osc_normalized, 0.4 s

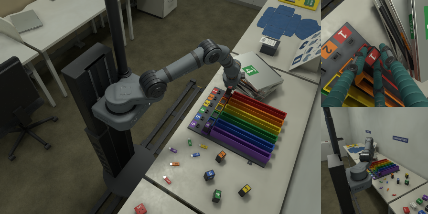R 430 613 110, 1 47 -88, -1 88 47, 35. Base. Camera 591 -477 1192, -33 51 -79, 84 54 0

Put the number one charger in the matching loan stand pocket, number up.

[-0.010, -0.013, -0.031, 0.000, 0.000, 0.000, 1.00, 0.000, 0.000, 0.000]
